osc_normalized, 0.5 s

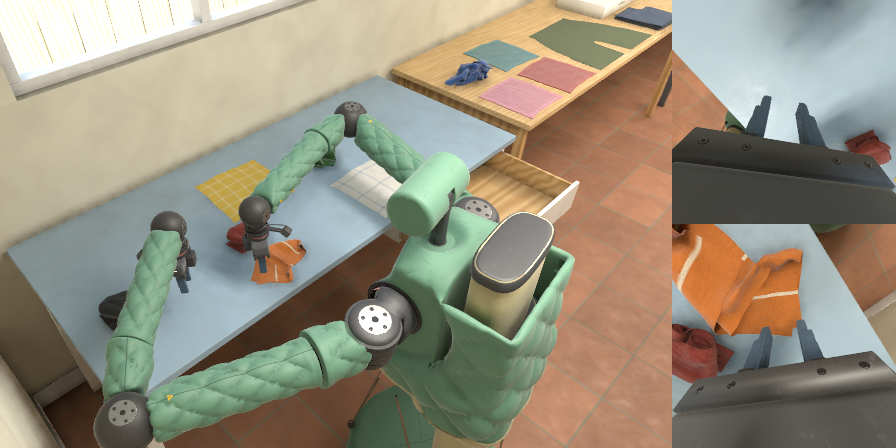R 552 142 860, 0 -1 -100, -79 61 0, 35. L 630 361 910, 0 -1 -100, 68 -74 1, 36. Base. Camera -353 895 2031, 48 -58 -66, -78 -63 -1

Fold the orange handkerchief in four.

[0.024, 0.004, -0.135, 0.000, 0.000, 0.000, 0.36, 0.000, 0.000, 0.000, 0.000, 0.000, 0.000, 0.35, 0.000, 0.000, 0.000]
